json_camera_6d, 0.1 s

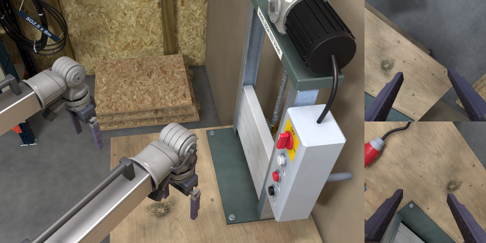R -7 202 898, 1 68 73, -77 -46 44, 80. L -268 44 1048, 1 68 73, -77 -46 44, 80. Camera 1078, -1 -68 -73
{"right": {"position": [-0.007, 0.202, 0.898], "rotation": [-0.640, 0.567, -0.519, -0.769, -0.463, 0.442], "gripper": 0.080}, "left": {"position": [-0.268, 0.044, 1.048], "rotation": [-0.639, 0.570, -0.516, -0.769, -0.463, 0.441], "gripper": 0.080}}

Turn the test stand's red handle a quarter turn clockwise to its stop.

{"right": {"position": [-0.006, 0.221, 0.919], "rotation": [-0.640, 0.568, -0.518, -0.769, -0.463, 0.442], "gripper": 0.080}, "left": {"position": [-0.268, 0.064, 1.068], "rotation": [-0.640, 0.570, -0.516, -0.769, -0.463, 0.441], "gripper": 0.080}}
